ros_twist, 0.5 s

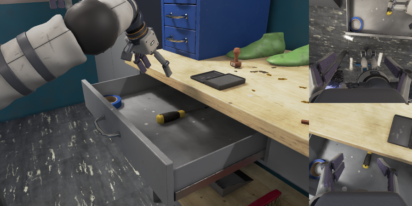R 594 -59 913, 49 14 -86, 23 -97 -3, 90. L 383 135 1111, 0 0 -100, 0 -100 0, 120. Camera 154 -715 1152, 50 76 -41, 83 -56 -5

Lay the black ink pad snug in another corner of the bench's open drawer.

right_twist: {linear: {x: 0.053, y: -0.164, z: 0.054}, angular: {x: -0.02, y: 0.01, z: -0.60}}
right_gripper: {position: 0.090}
left_twist: {linear: {x: 0.000, y: 0.000, z: 0.000}, angular: {x: 0.00, y: 0.00, z: 0.00}}
left_gripper: {position: 0.120}
